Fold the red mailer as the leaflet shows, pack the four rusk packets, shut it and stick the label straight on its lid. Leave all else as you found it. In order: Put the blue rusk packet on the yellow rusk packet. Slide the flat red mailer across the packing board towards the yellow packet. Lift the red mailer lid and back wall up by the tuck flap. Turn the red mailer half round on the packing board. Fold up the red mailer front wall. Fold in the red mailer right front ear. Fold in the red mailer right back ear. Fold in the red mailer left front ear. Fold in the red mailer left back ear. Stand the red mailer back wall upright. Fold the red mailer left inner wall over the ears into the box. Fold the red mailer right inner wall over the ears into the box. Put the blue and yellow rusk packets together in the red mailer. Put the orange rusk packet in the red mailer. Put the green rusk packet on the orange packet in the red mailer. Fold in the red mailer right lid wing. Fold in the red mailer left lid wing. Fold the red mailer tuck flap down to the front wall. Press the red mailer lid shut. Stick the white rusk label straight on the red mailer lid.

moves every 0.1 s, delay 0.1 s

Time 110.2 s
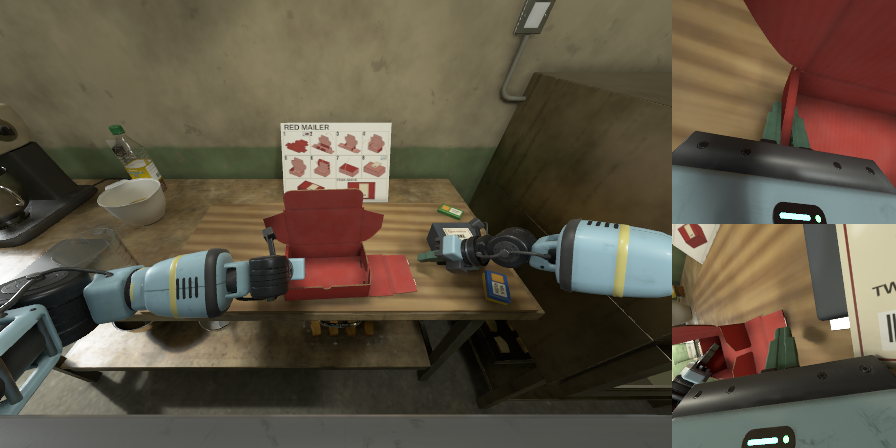C542 R558623348445570545580560504000e630548270 L468626346498573568600499504009e395577288 E500542

R503508500
hold
hold
hold
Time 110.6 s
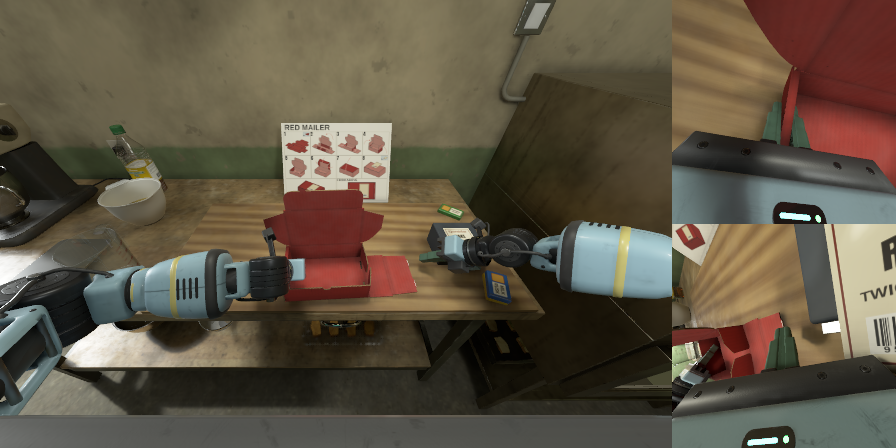C542 R559623348446571544580560503000e630548270 L468627346498573568600499504009e395577287 E500542

hold
hold
hold
L502500502
L503501502
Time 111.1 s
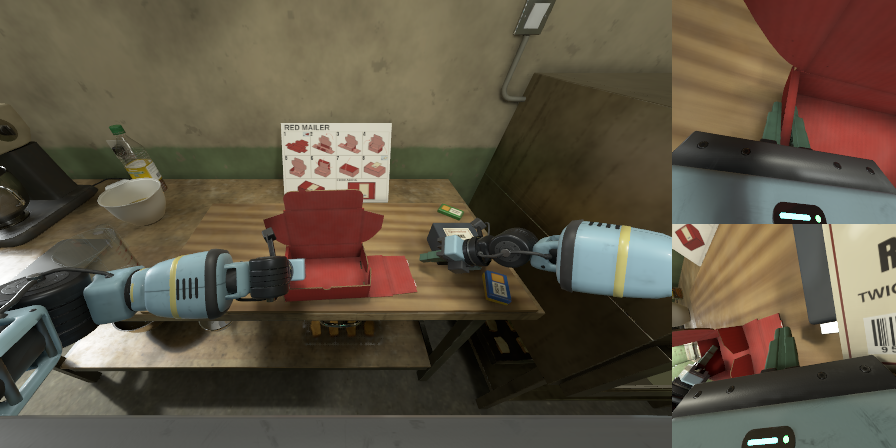C542 R559623348446571545580560503000e630547270 L468627346498573568600499504009e395577287 E500542

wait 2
L501500501
R499505498
R491500494 L493500500500501500500
R480493489 L483500498500503500500
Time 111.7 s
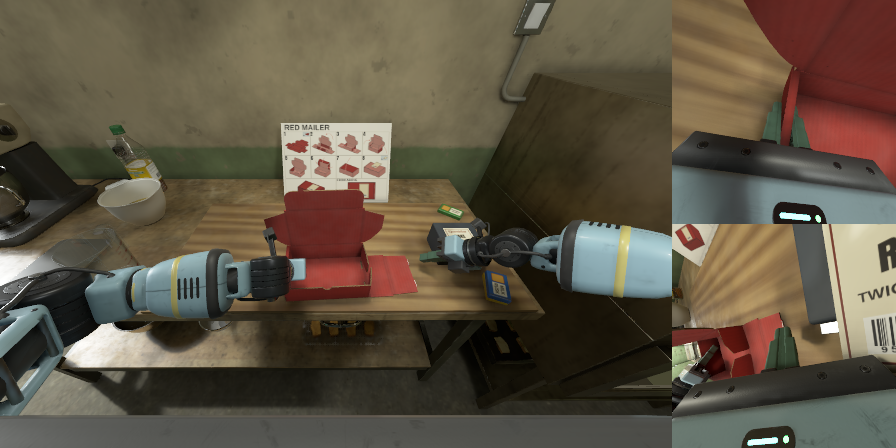C542 R559623348446571545580559502000e630547270 L468627346498573568600499504009e394577287 E500542

R472495486499500504500e496496505 L478500497500504499500
R473501488500502503500e496503505 L478500496500504499500
R479506490500503501500e498512503 L482501496500503500500
R487507494e498514502 L491503498
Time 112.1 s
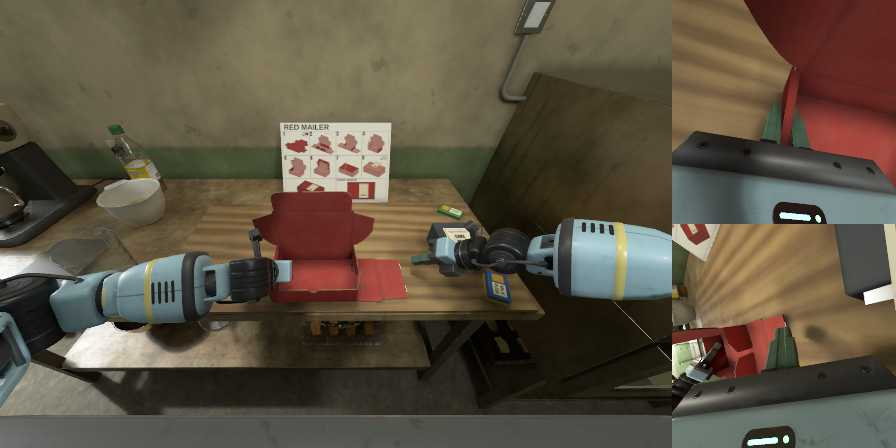C542 R550622343445570545579562501000e629548271 L459627345502573568600499498009e385575281 E500542

R494506498e499510501 L498503500
R497503500
hold
hold
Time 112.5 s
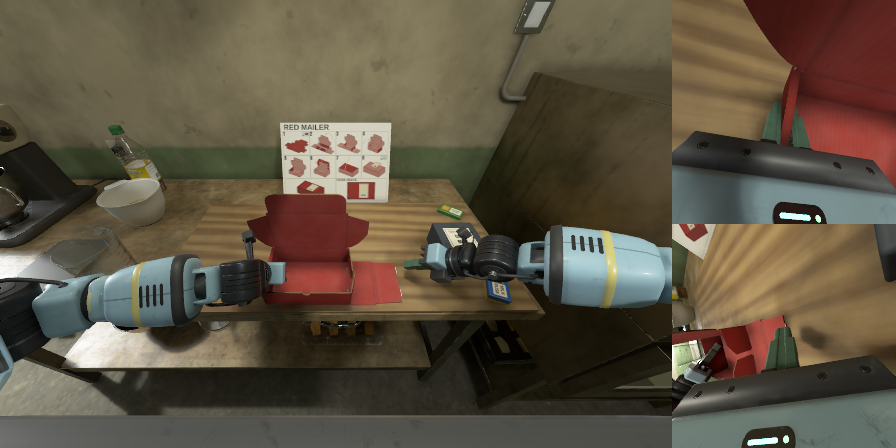C542 R547624342445570546579562500000e628550271 L457627344502573568600499498009e384574280 E500542

hold
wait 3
R501500499
hold
L500501500
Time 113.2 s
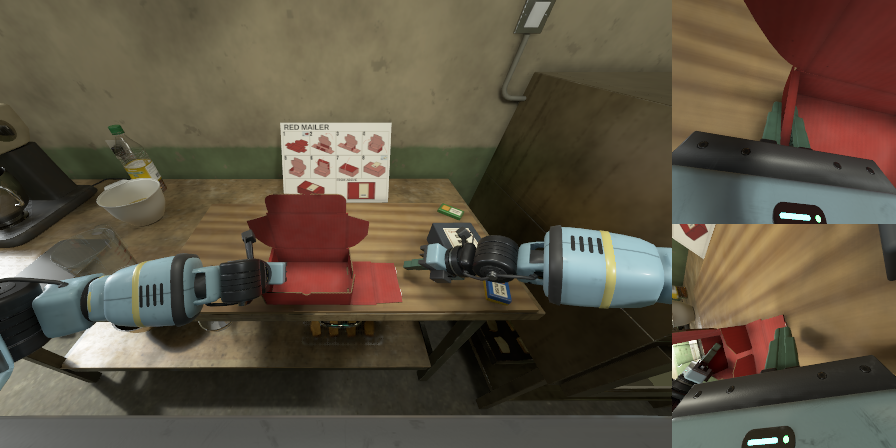C542 R547624342445570546579562500000e629550271 L457627344502573568600499498009e384574280 E500542

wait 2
R499502500 L500499500500500498500
R499504500 L499496500500500496500
R498505501 L498493500501500494500
R498505501 L499493500501500494500
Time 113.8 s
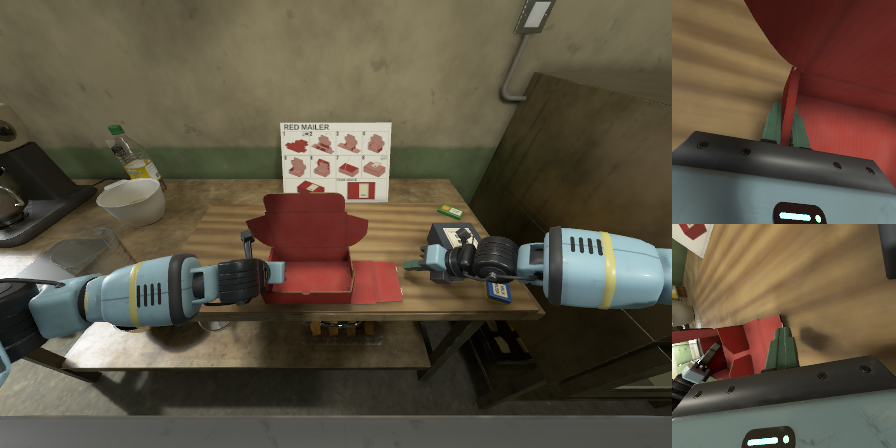C542 R547625342445570546579562500000e628551272 L457626344505573568600496498009e382574279 E500542

R499505500 L499494500500500494500
R499506500 L499493501500500494500
R490505500 L499495500500500495500
R479503500500500500517
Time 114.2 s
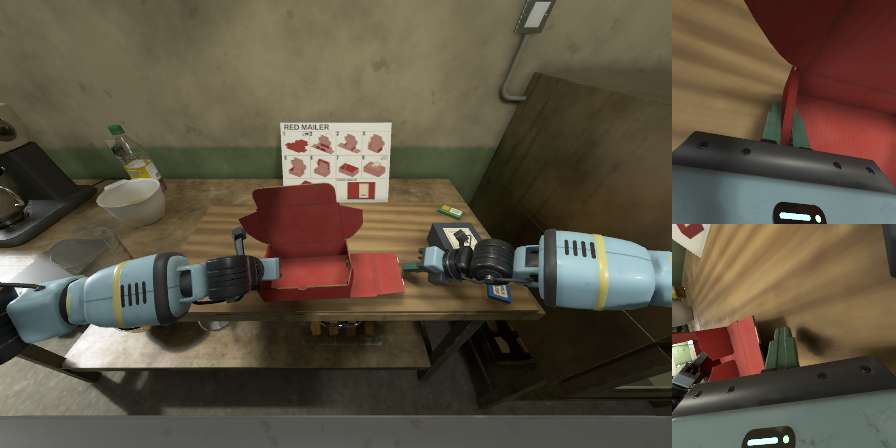C542 R546627342445570546579562500000e627553273 L456623344511572568599487498009e379573277 E500542

R477496500501501496500 L500500500
R483486500502502490533
R487475500504502487500 L501502500500501502500
R486468500504502487522 L501505500500501504500
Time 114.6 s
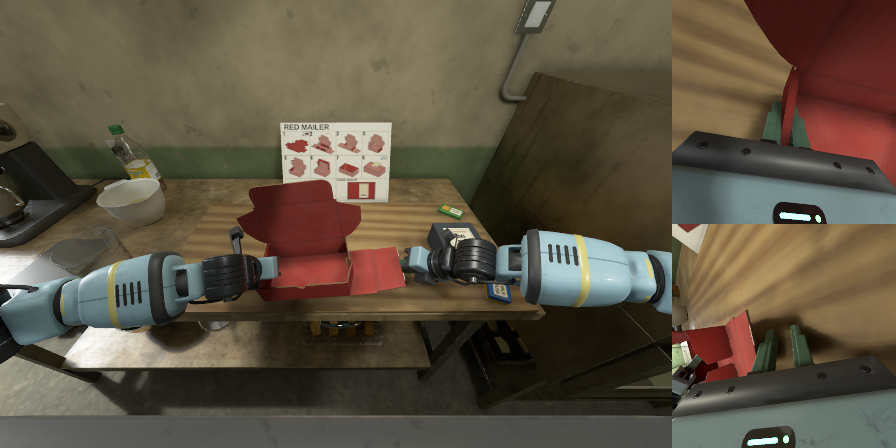C542 R537624342453574548584554500033e623554277 L456623344512572568599486498009e379573276 E500542

R482468500504502487500e482481519 L502507500500500506500
R478470501504502486519 L501508500500500506500
R475474501504502485500 L500509500500500507500
R473480500504502485500 L501509499500500507500
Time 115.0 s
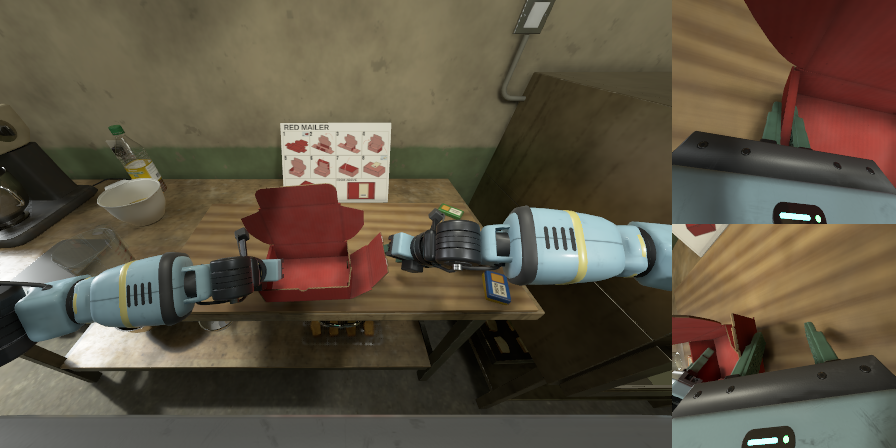C542 R530611343469578554593537500066e614547286 L457626345507573568600493497009e382574279 E500542

R481487500503501490500 L501505499500500505500
R492495500 L500503500
R499500500500500499500 L500503500
hold
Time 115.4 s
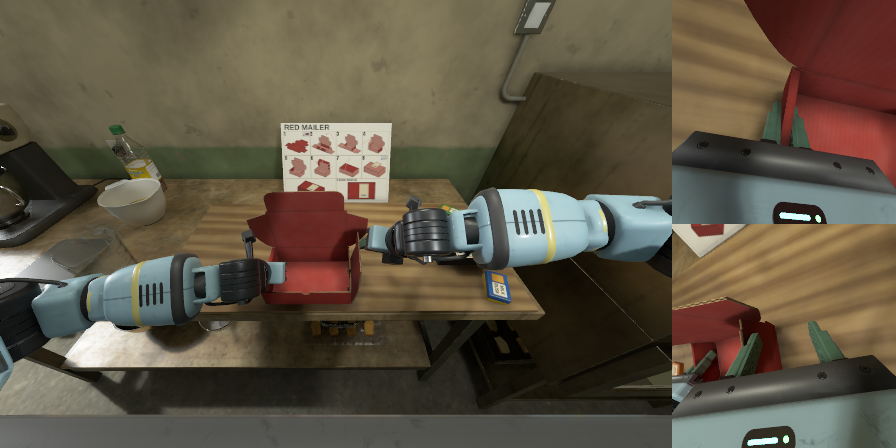C542 R523607343479580557597525500066e607544291 L457628344503574568600499497009e384575280 E500542

hold
R490496500502500496500
R481494500505501491500
R475494501507501487500
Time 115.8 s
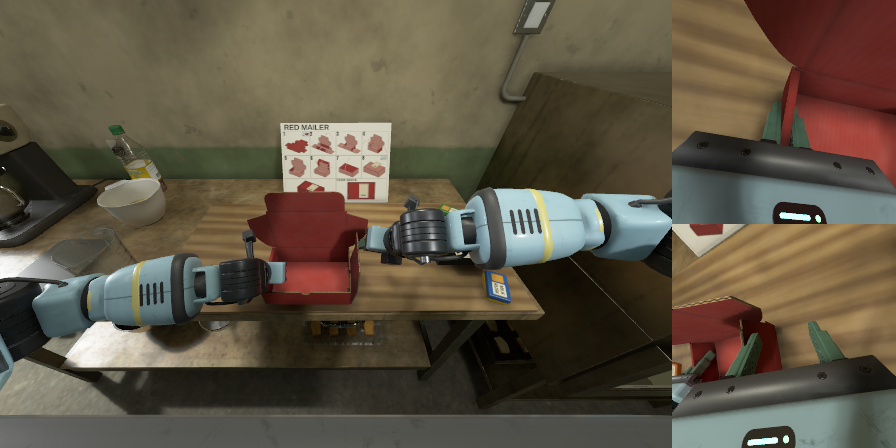C542 R520606343483579559598521500066e601543295 L457628344503574568600499497009e383574280 E500542

R476497502508501486500
R477502502507501488500
R478507501505500491500
R479514501
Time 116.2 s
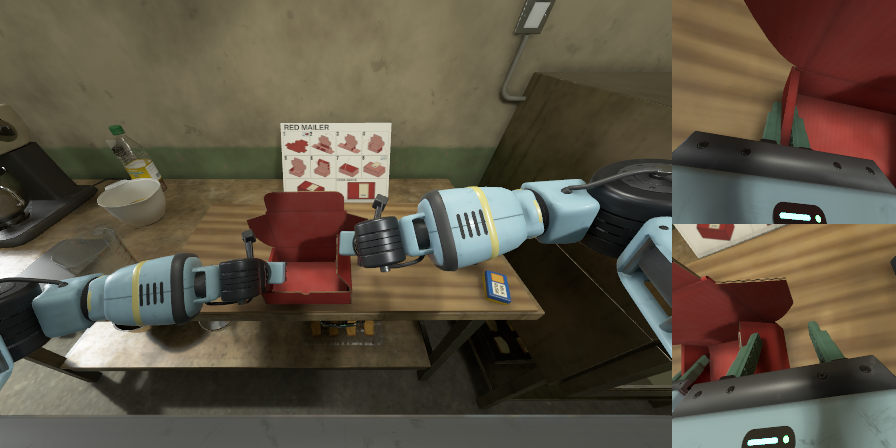C542 R512605343497575566600504500065e587542300 L457628344503574567600498497009e384575280 E500542

R482519501501500499497
R487523501
R492525502500500500490
R496526502
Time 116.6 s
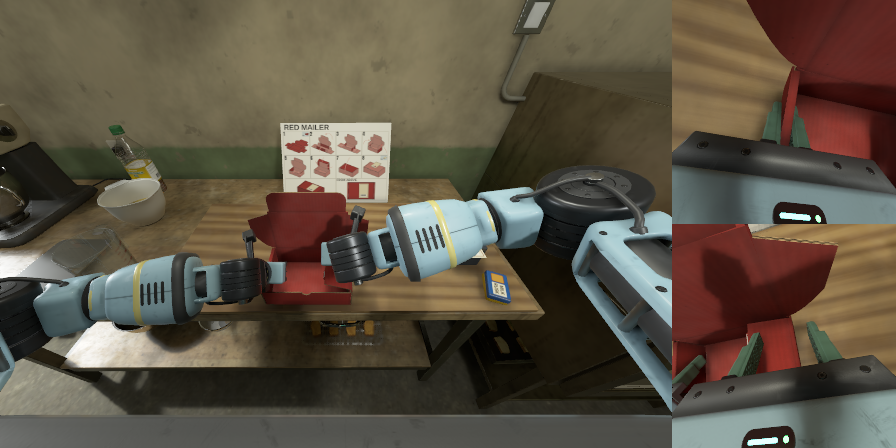C542 R504614343500573568600500499055e576548303 L457628344502574567600499497009e384574281 E500542

R502526502500499500478
R506524502 L500502500502500500500
R507521501499500500475
R505517501e501505500
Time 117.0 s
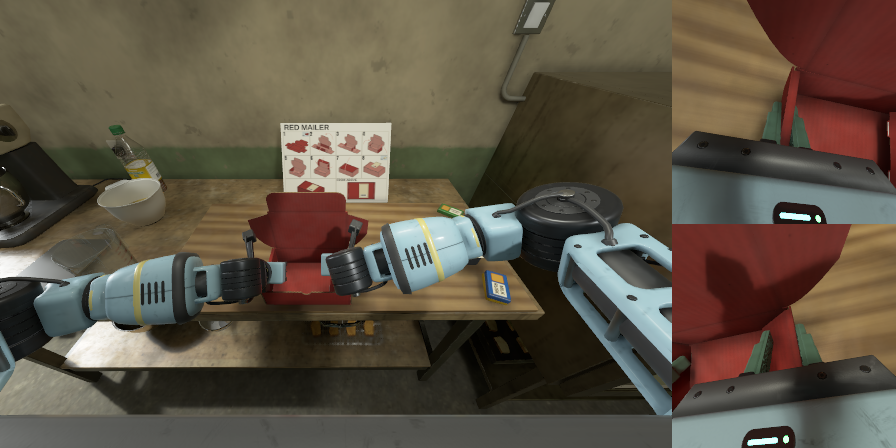C542 R505623345501573569600500500025e576553303 L457628345502574567600499498009e384575281 E500542

R502513501
R505513501
R510514501498500497490
R517513501498500495490 L501501501
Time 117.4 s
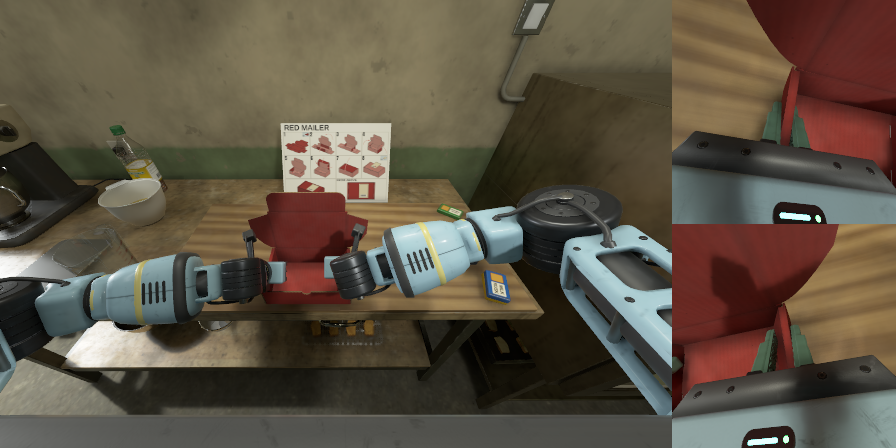C542 R506624345499572569600501500020e577553304 L457628345502574567600499498009e384575281 E500542

R525513501497501493500
R529511501497502491515
R529510502497502489500
R524509503497502490496
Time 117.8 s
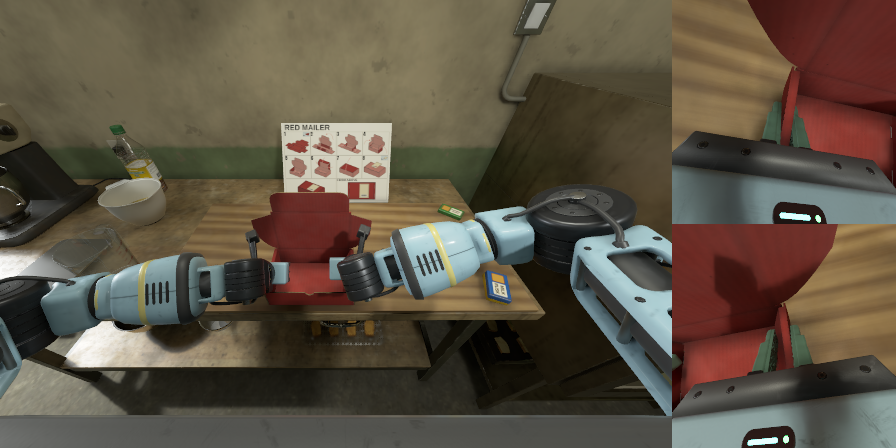C542 R510624344500572569600498502037e581551303 L459628344502574567600499497009e385575282 E500542

R517508503
hold
R519509505499504494496
R519514505
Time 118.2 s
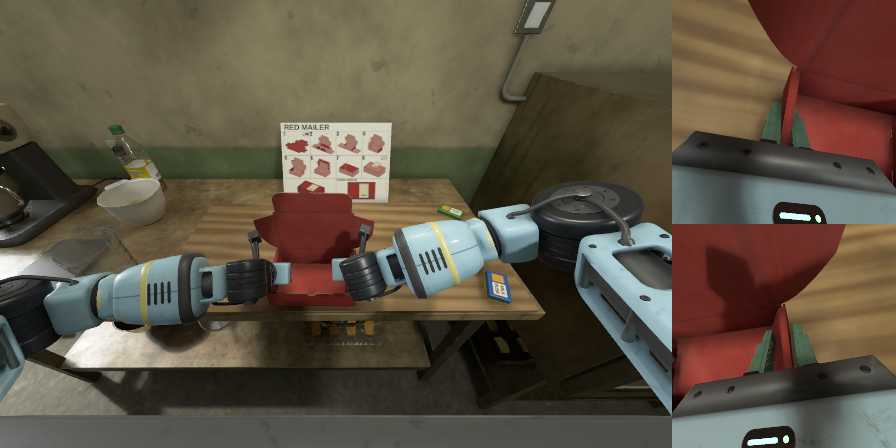C542 R510624343500573568600497504027e581551302 L461628344503574567600499496009e386575282 E500542

R518520505
R518527505
R518532504
R519529503497505493505
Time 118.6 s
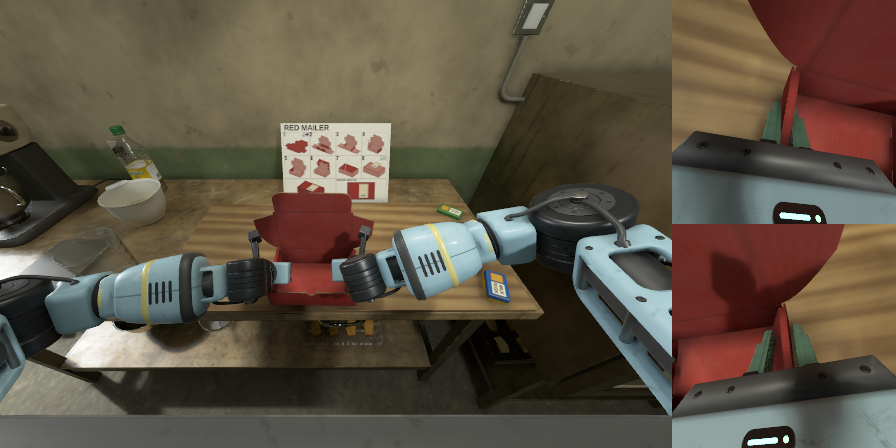C542 R510626345499571570600498504027e580553303 L460628345503574567600499496009e386575283 E500542

hold
hold
hold
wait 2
R520509502496504492490
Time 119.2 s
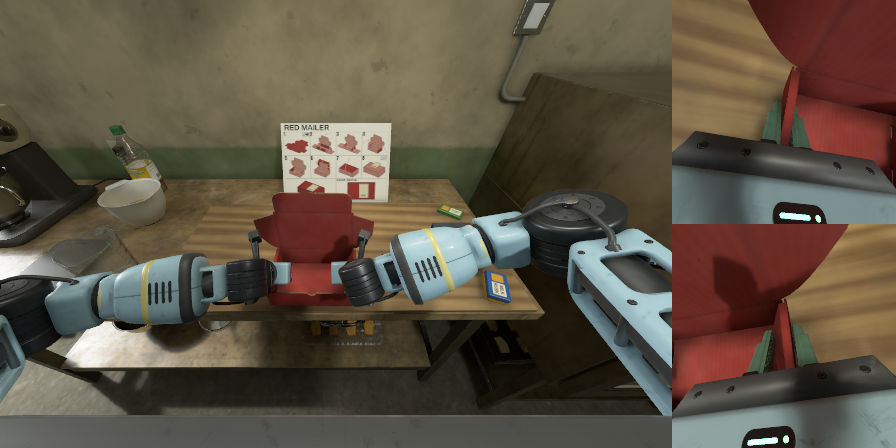C542 R509627345499571570600499503027e580554303 L460628344503574567600499496009e386575282 E500542

R519499502
R520494504
R516491504
R513494503
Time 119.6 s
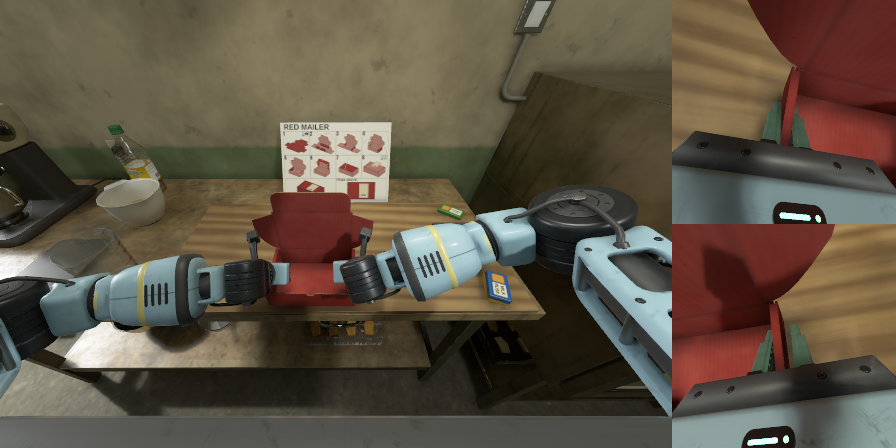C542 R512625344503573568600495502021e580551302 L460627343504573568600497496009e385575281 E500542

R512497502
R513500502499502497509
hold
hold
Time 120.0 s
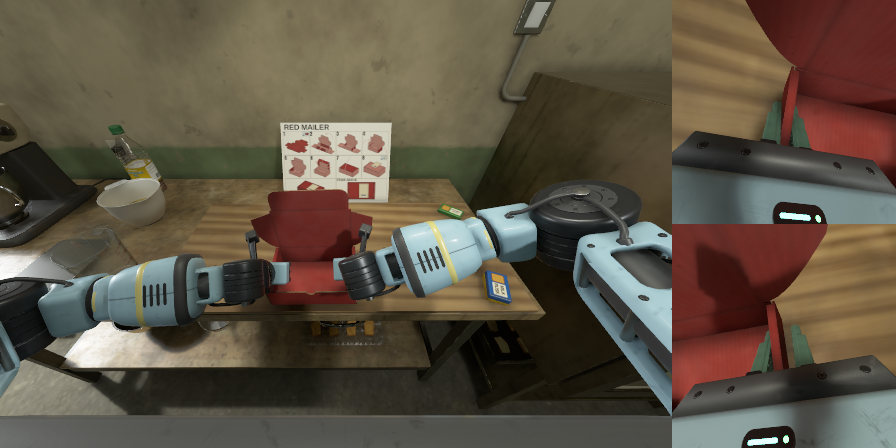C542 R513624344505573568600493501024e580550302 L460627344505573568600496496009e385575281 E500542

hold
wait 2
R510509502499501498508
R510516502
R511521502
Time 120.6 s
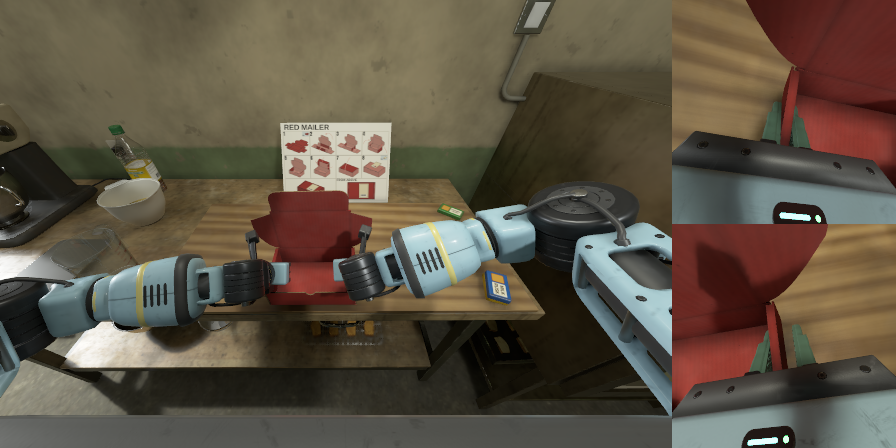C542 R512627344503573568600494502024e580552302 L460628344503574568600499496009e385575281 E500542

R511521503
R512520502
R511517502
hold
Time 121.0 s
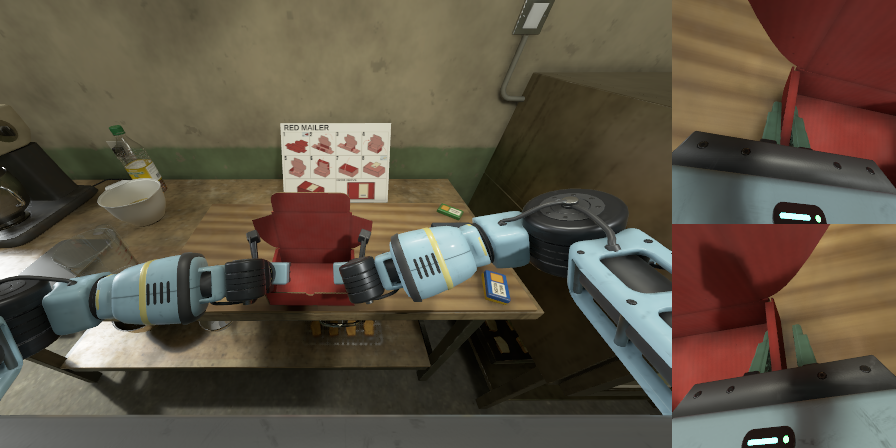C542 R512629345503574567600495502025e579554303 L460628344503574567600499497009e385575282 E500542

hold
hold
hold
R504510503502502498490
R496506502502502501500
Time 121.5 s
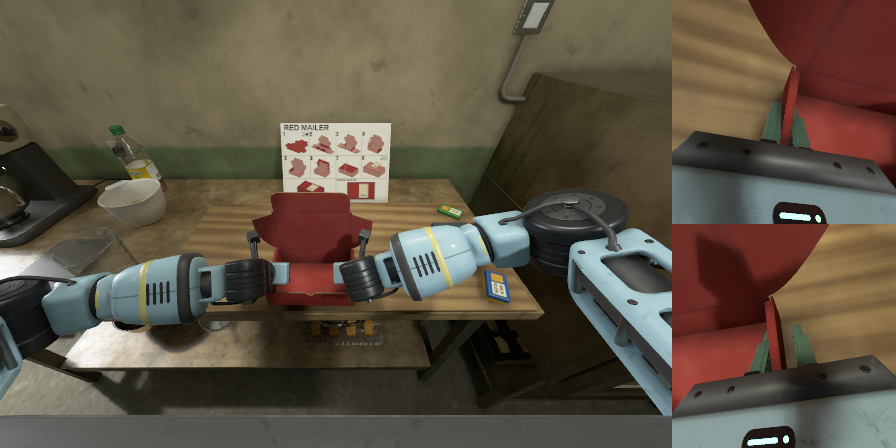C542 R512629344502575566600495502024e579554303 L460628344503574567600499497009e385575282 E500542

R490501501503503502480
R489497502504502503500 L494500503
R508497505504501502500 L511500506
R529497507 L533501509
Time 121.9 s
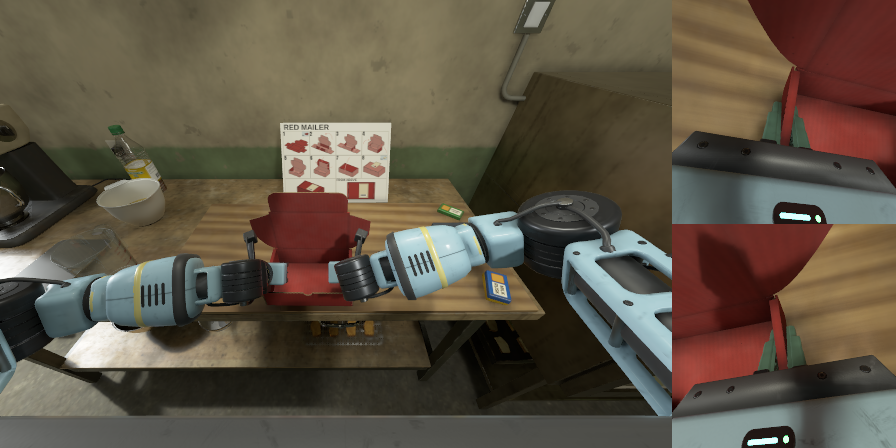C542 R509629344500575566600500500009e580554302 L458627344503573568600499497009e386575282 E500542

R542498508 L545501510
R543498508 L546501509
R541498508 L544501509
R538498507 L541501508
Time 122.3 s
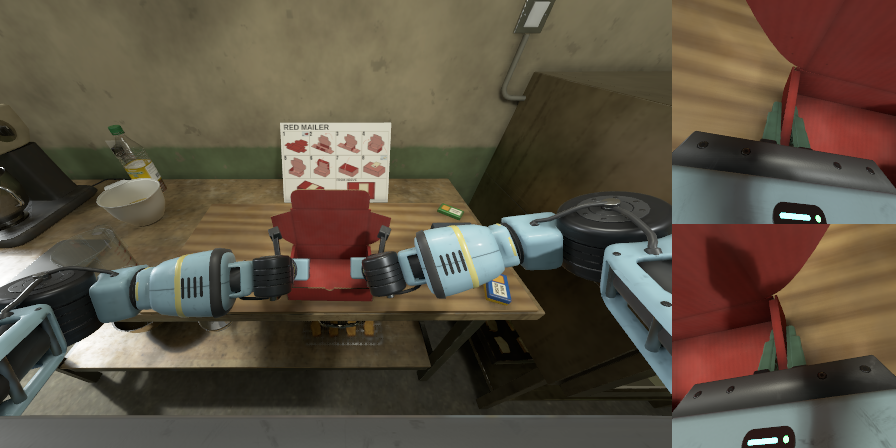C542 R526628348501574567600500499009e595552297 L476627348502573569600500497009e402579290 E500542

R529499505 L532502507
R518500503501499501515 L521503505499500500514
R506500501501499500506 L509503503499499500506
R501500500501499500518 L502502501499498500517
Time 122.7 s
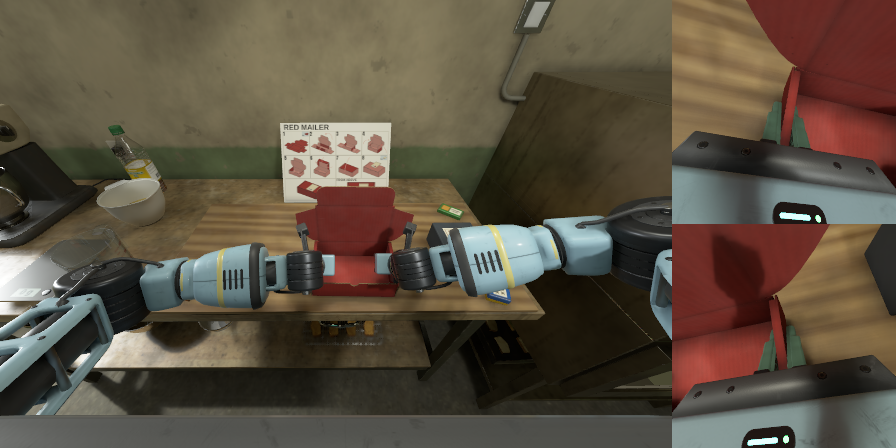C542 R537628350501574567600500499016e602551294 L488627350503573569600500497020e411579294 E500542

R500500500 L498501501
R501497498500500500509 L499497500500499500511
R502480491496502501500 L498480493498501500500
R504462484493505502507e509470495 L497463485495503501518
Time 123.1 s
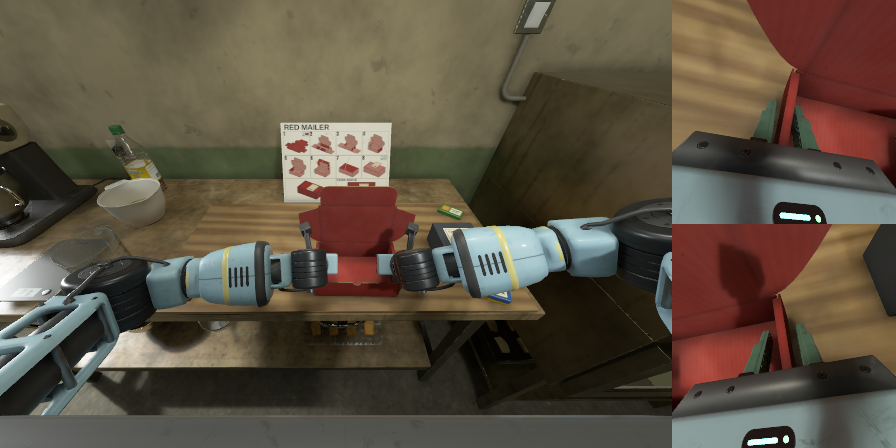C542 R538627349501574567600500499034e604549293 L488626350501574568600500499027e411578294 E500542

R511459479491506502500 L490459479494504501500
R520469476490506501512 L481468476493504501511
R531479475490506501500 L470479476493503501500
R539488473491507502507 L461487474493504501508
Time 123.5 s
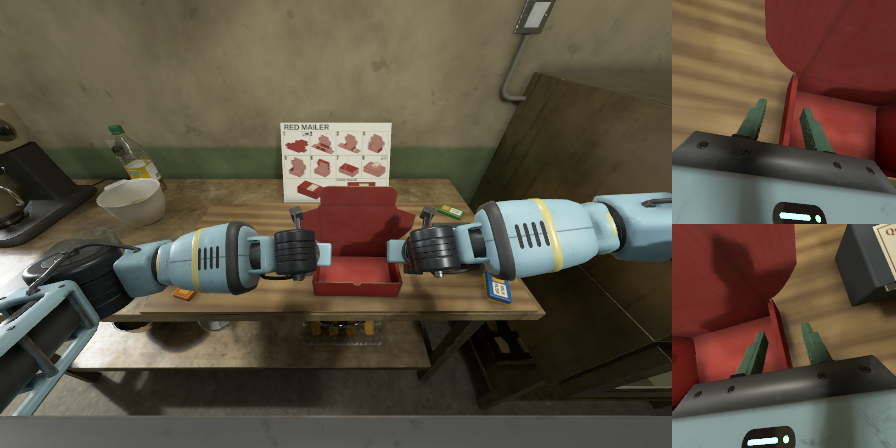C542 R544611340504582557600502491053e613537286 L482610341504579561600500493052e401570294 E500542

R543495470491507502500 L456493473492504502500
R542499468490506501500 L454496474492504502500
R540504466490506501500 L453501476493504501500
R538508464490507501503e529503463 L452505478493504501500
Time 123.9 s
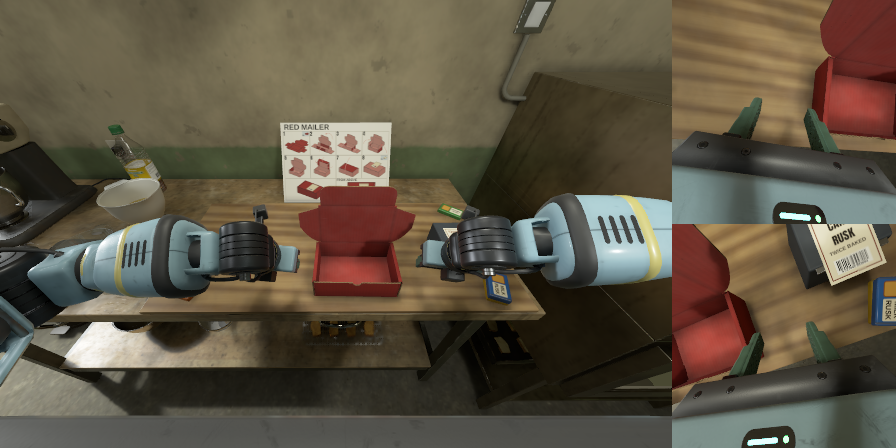C542 R562609327506589545598502482060e628537271 L463608330506585553599502487060e382565282 E500542

R537511462490507502500e526505461 L452507478493504501500
R536511462491506502500 L453506478493504501503
R536512462491506501500 L453507478493504501500
R536511462491506501503 L452506480493504501500
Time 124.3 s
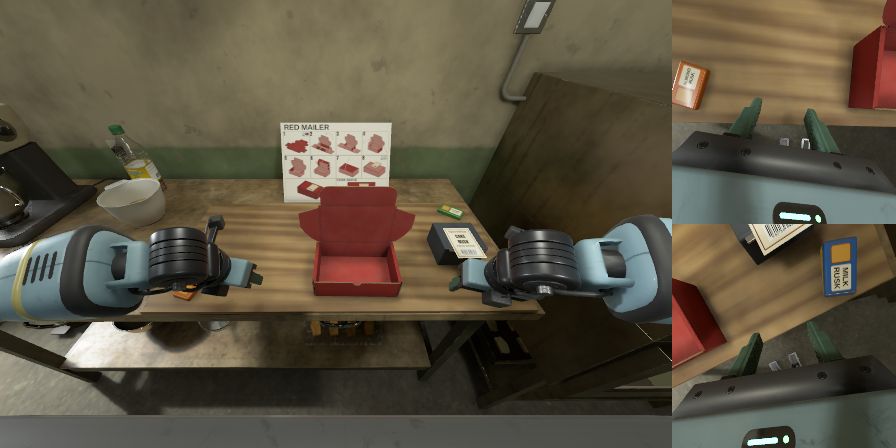C542 R577614311507594532596502472063e639541253 L443610321507590544598502480063e366560264 E500542

R536511462490506501500 L452507479493504501500
R533511465491506501500 L453507479493504501500
R521507478494504501500 L453507479493503501500
L452507480493503501500
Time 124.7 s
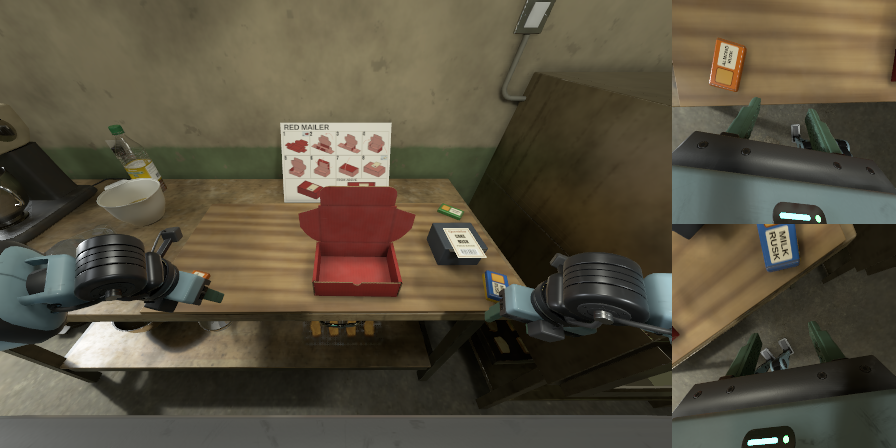C542 R592618296508598519593500464066e644547235 L422613313508593535597501474063e356554244 E500542

L452507480493504501503
L453506480493504501500
L457505481494504501500
L463505483495503501500
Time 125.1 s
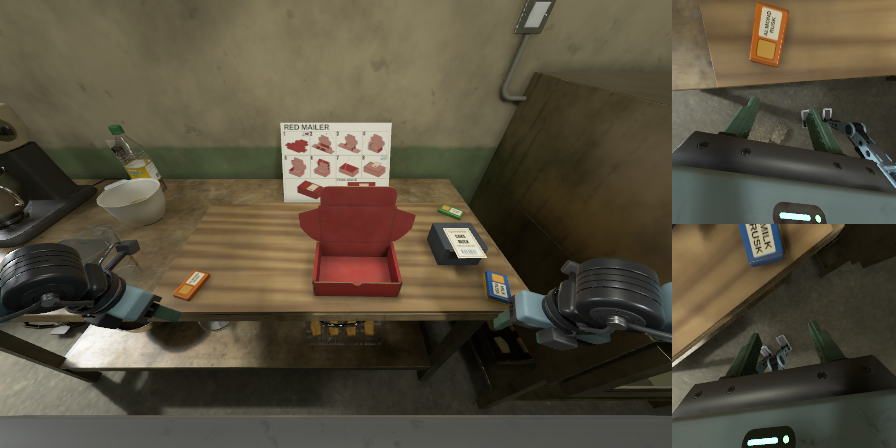C542 R592618295507598518593500464066e644547235 L402616304508596525595500469066e353548227 E500542

L474504488496502501500
R500500500 L486502495498501501500
L494501498
hold
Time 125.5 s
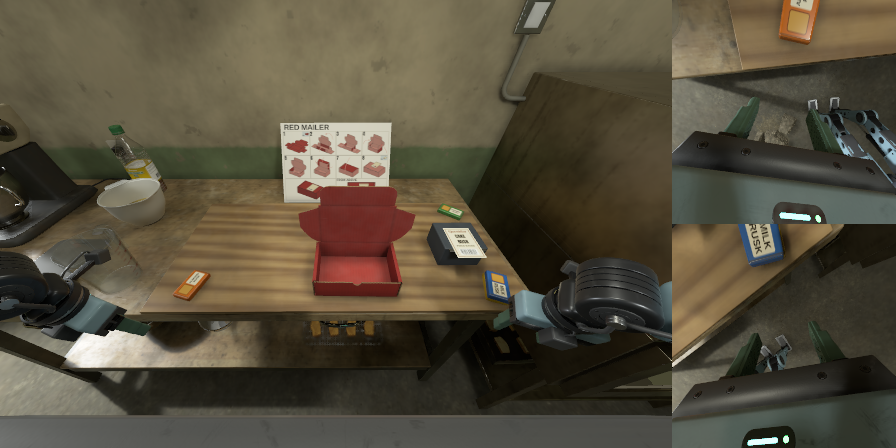C542 R592618295508598518593500464066e644547235 L392617300508598521594499466066e352546222 E500542

hold
hold
hold
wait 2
L499500499
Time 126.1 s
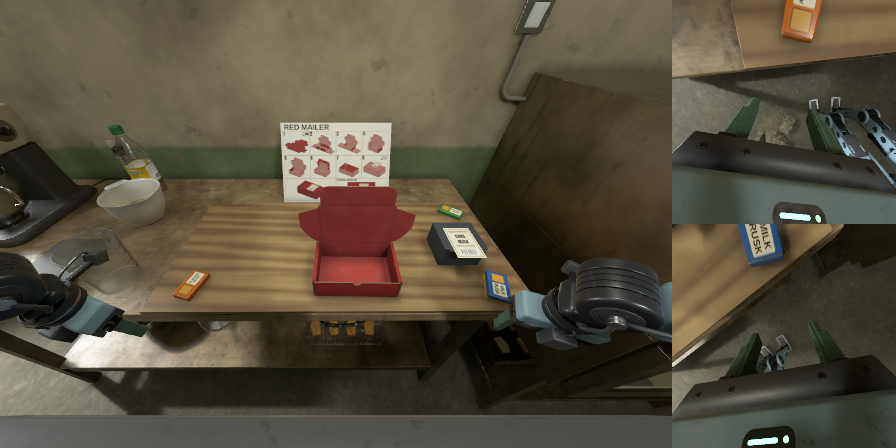C542 R592618295508598518593500464066e644547235 L392617300508598520594500466066e352546222 E500542

L498500499
hold
hold
hold
B504498500
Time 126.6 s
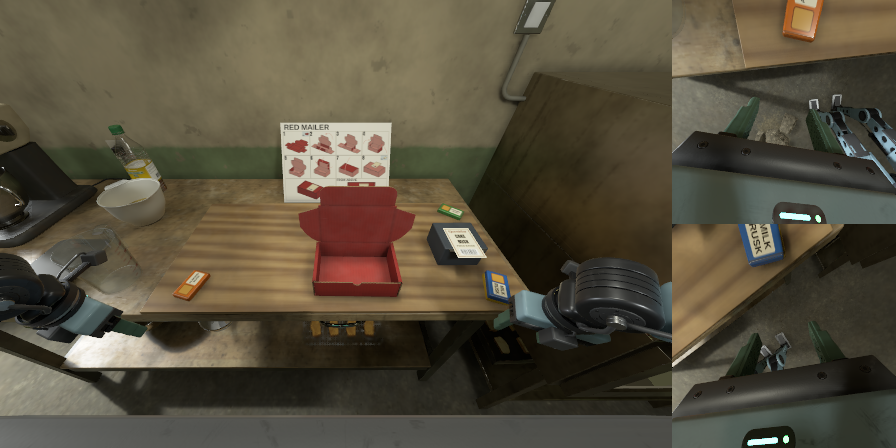C542 R592618295508598518593500464066e644547235 L392617300508598520594500467066e352545221 E500542

B515495500
B530490501
B544486501
B551484501
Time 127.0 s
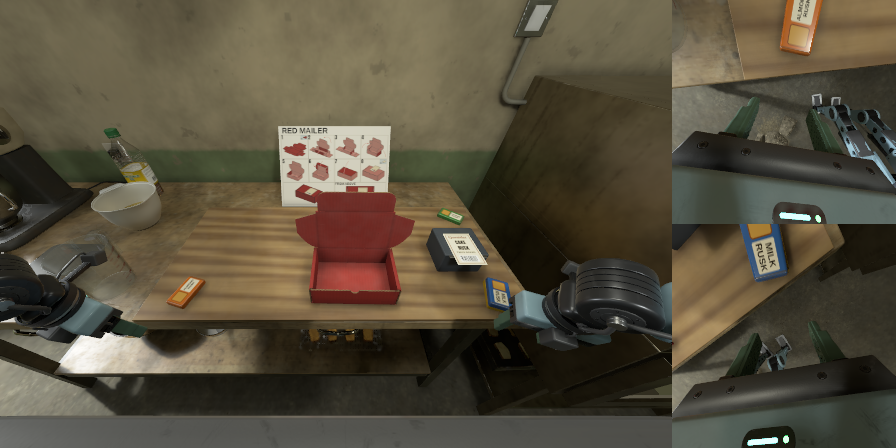C542 R593618296508598519593500464066e645547235 L392617300508597521594500467066e353545222 E500542

B550484501
B542486502
B529490501
B513496500
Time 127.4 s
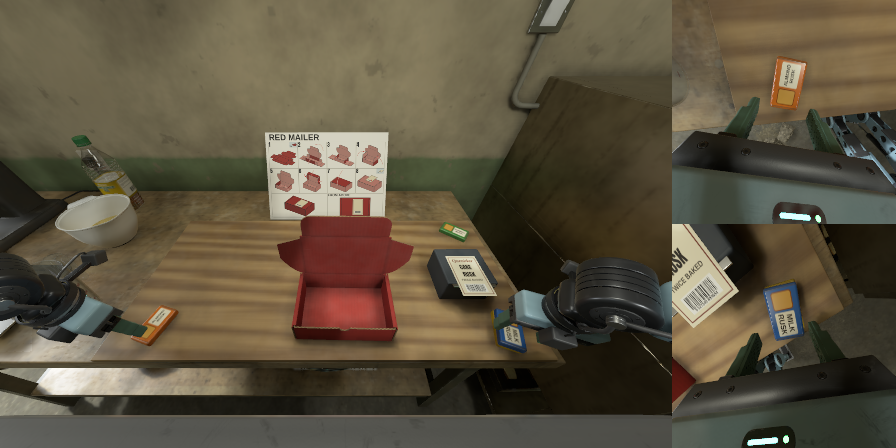C542 R592618295507598518593500464066e643547232 L392617299507598520594500467066e351545219 E500542

hold
hold
hold
hold
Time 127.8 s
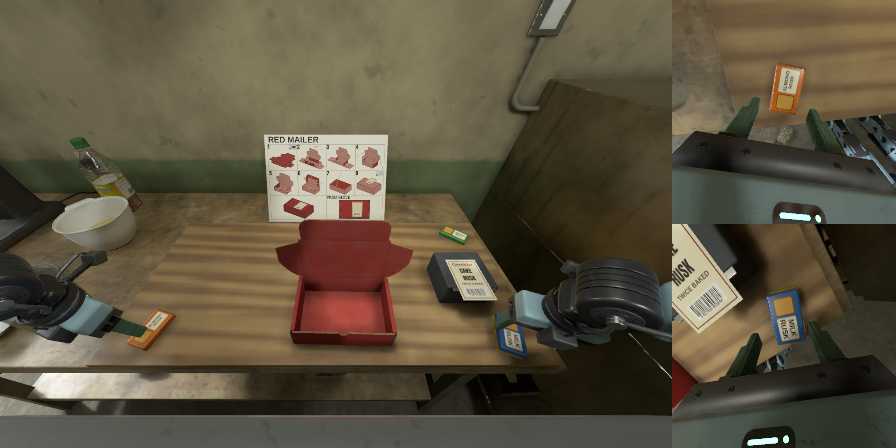C542 R593618296508598519593500464066e645547235 L392617300508598521594500467066e353545222 E500542

hold
hold
hold
R502514505500507500500 L504515507
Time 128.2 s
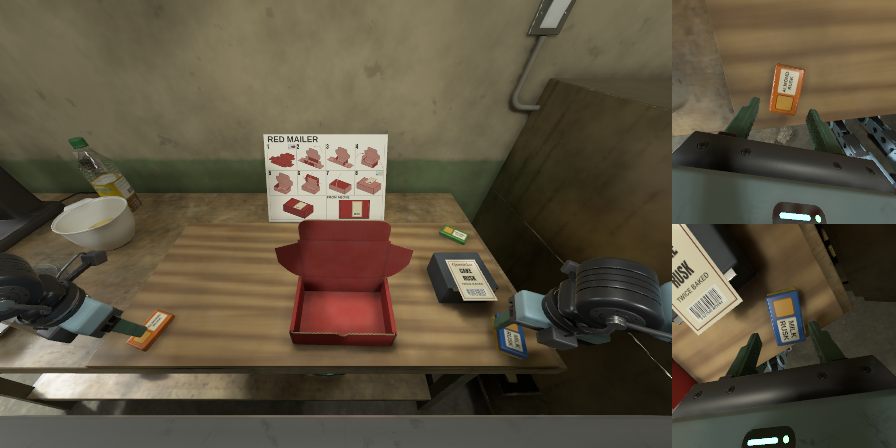C542 R592618295508598518593500464066e644547235 L392617300508598521594500467066e352545222 E500542

R504528511500513500500 L507530515500499500500
R504534511500510500500 L507534514
R503528508 L503527509
R502516502 L501516503
